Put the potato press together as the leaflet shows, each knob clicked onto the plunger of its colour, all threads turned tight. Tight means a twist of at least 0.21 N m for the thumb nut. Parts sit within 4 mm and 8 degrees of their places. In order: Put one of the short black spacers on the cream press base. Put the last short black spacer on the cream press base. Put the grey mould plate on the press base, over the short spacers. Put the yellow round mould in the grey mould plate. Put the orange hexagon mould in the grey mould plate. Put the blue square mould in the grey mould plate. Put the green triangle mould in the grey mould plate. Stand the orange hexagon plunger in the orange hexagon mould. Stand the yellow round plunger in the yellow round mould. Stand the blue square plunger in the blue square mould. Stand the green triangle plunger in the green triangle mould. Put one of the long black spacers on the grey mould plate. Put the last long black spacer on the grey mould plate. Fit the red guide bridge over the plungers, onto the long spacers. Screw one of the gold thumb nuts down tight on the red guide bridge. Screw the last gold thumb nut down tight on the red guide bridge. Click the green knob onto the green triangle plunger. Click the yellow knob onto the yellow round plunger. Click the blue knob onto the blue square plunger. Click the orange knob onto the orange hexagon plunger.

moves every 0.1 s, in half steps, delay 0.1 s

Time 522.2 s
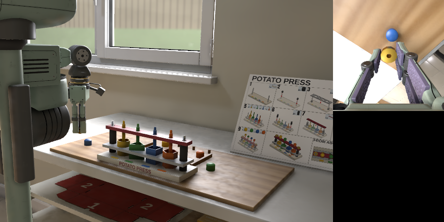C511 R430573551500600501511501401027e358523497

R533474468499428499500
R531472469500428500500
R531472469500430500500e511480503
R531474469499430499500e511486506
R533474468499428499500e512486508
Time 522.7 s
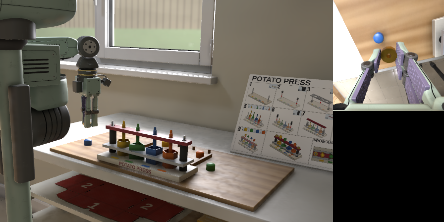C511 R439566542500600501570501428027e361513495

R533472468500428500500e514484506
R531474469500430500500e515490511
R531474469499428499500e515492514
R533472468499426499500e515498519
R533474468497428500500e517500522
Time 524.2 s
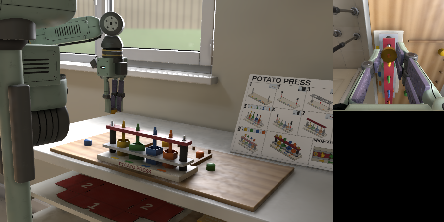C511 R463550519500600500555500584027e375509509

R501514499
R500504500
hold
hold
R499502501
R497504503
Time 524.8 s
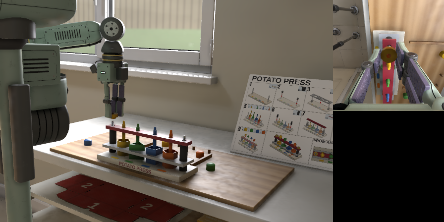C511 R463553519500600500554500584027e375510509

R497508503
R499510501
R500510500
R500510500
R500510500
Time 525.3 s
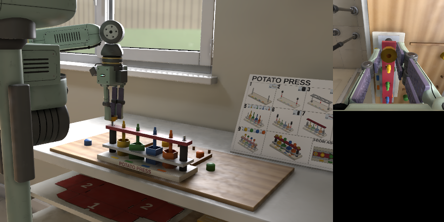C511 R462555519500600500554500584027e374511509

R500510500
R500510500
R500510500
R499506501
R500500500
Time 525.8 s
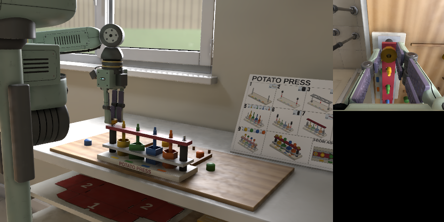C511 R462557519500600500554500584027e374512509

hold
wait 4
R499500501500550500500
R499500501500600500500e504538523
R499500501500618500500e506526516
R499500501500620500500e503510506
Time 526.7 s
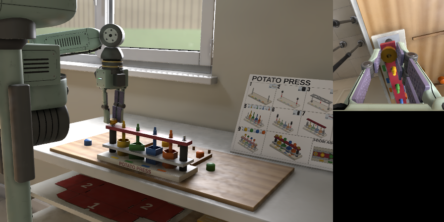C511 R462557519500600500580500560027e375516512

R499500501500620500500e497498497
R497500500500614500500e499500499
R497500500500586500500e497498497
R497500500500558500500
R497500500500544500500e500502500
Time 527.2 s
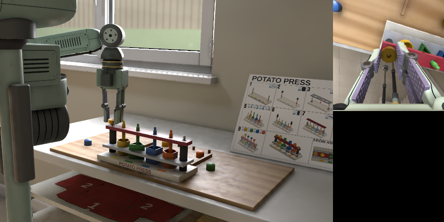C511 R463557519500600500591500459027e375518513

R497500500500540500500e498488491
R497500500500538500500
R497500500499544501500e503508506
R497500500499574501500e503502503
R497500500500602500500e497492494
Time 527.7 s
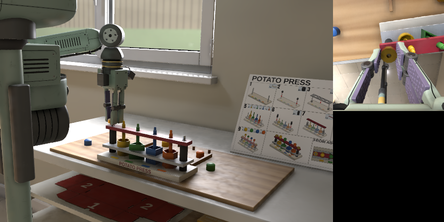C511 R463557519500600500571500430027e375518513

R497500500500614500500e497496497
R496500501501616501500e501508504
R496500501501586501500e503512506
R496500501501556501500e500496497
R496500501501542501500e497490494
